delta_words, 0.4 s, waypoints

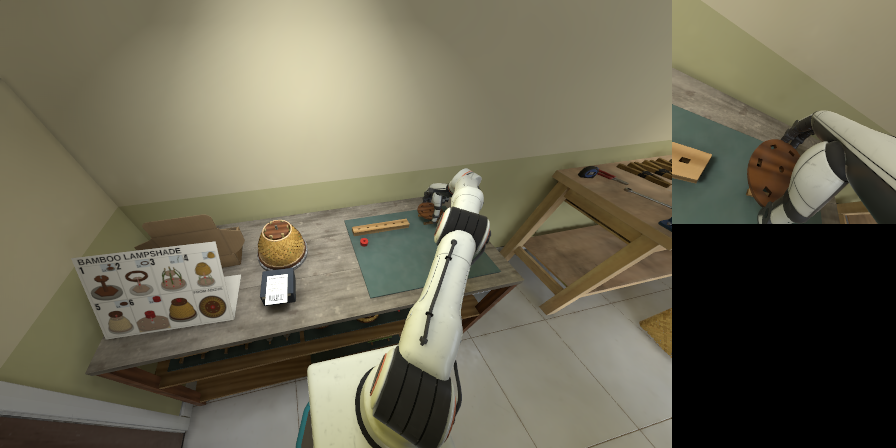R 476 749 848, 0 100 0, 3 0 100, 116, tips 21 -4 177, 34 134 178, 8 134 178, -14 58 84, -30 58 75. Base. Camera 823, 0 71 71, 100 0 0

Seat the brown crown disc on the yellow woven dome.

R left 107 up 32 near 1 tipnear 4 ccw 11 tipleft 1 close 15t501527501i499486501m500487499r500501497l500501497 B500500500
